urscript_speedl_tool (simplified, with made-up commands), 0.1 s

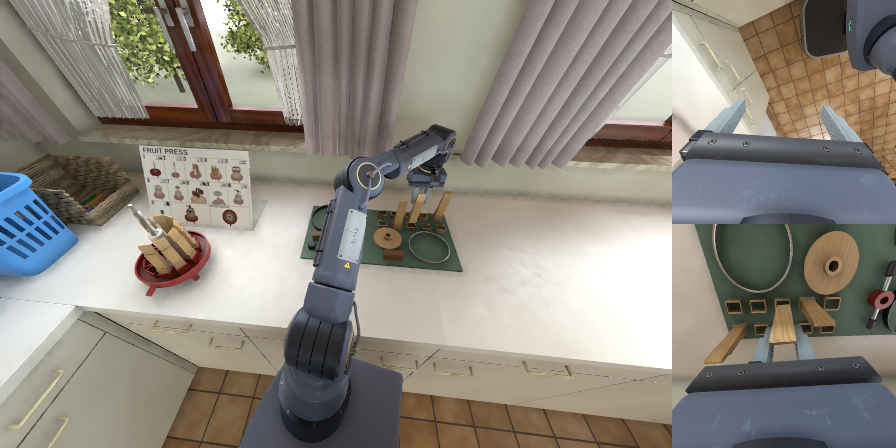R 295 517 617, 0 100 0, -100 0 5, 27. L -505 279 -106, 1 100 0, 86 -1 -51, 110. Base. Head -74 46. Camera 663, 0 72 69, 100 0 0

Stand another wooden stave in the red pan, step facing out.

right: speedl(in_tool([-0.124, 0.091, -0.049, 0.01, 0.00, -1.64]), a=5)
right: rq_move(255)
left: speedl(in_tool([0.000, 0.000, 0.000, 0.00, 0.00, 0.00]), a=5)
left: rq_move(0)
set_base([0.000, 0.000, 0.00])
set_head([0.00, 0.00])
